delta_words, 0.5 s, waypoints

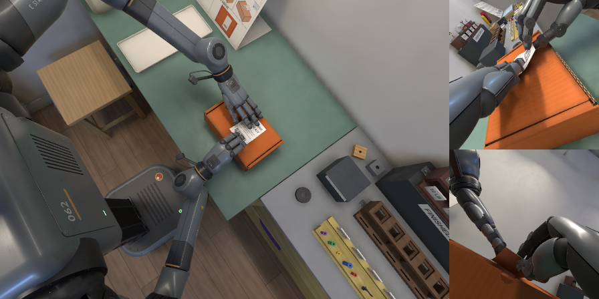R 79 710 208, 68 41 61, 36 -91 21, 0, tips 17 43 122, 24 55 124, 6 55 124, -13 50 120. L 70 753 328, 6 100 -7, -72 9 69, 28, tips 58 -103 74, 33 -143 96, 6 -153 101, -22 -144 97. Base. Camera 1595, 5 97 23, 100 -6 0

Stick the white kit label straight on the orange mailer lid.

R right 0 tipaway 0t501509497i499493497m500493496r500500500 L left 1 down 18 away 1 tipaway 0 close 1t500500500i500501501m500501500r500501500 B500500500
